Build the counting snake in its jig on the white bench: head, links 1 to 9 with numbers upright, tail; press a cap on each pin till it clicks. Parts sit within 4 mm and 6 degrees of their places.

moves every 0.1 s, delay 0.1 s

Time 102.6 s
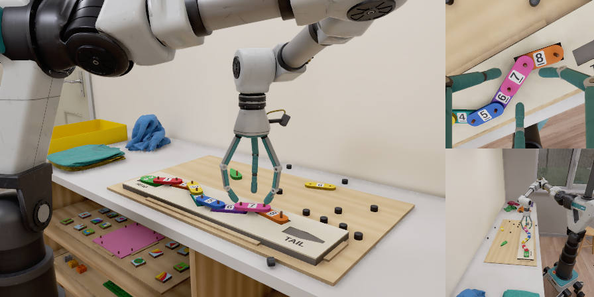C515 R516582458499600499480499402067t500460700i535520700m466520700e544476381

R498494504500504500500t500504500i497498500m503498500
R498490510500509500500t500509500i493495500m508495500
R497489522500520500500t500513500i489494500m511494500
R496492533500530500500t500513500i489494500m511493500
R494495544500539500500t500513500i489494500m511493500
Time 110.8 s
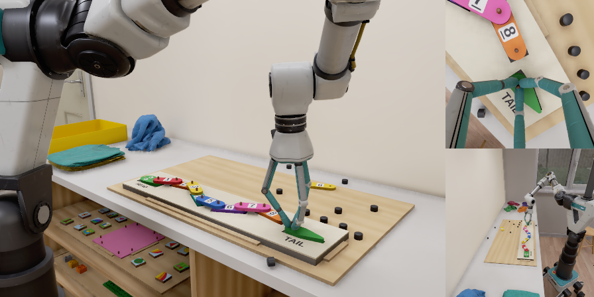C515 R536589434506600505595496470001t500491699i504502699m493503699e530462359

Rt500505498i495496498m506495497
R499501500t500502499i498499499m502498499
Rt500499500i501500500m499500500
R499500500t500499500i501501500m499501500
Rt500498500i501501500m498501500
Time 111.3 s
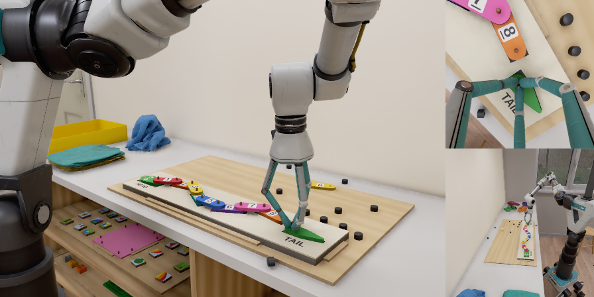C515 R536589434506600505595496470003t500490699i506503700m493504699e530462359

R499498500t500497500i502501499m497501500
R499491501500501500500t500493500i506503499m494503500
R500484504500503500500t500487500i511506500m488507500
R504475515500509501500t500485500i515509500m487508500e500502497
R510472527501517501500t500484500i516509500m486509500
R517478542501528502500t500485500i516509500m486508500
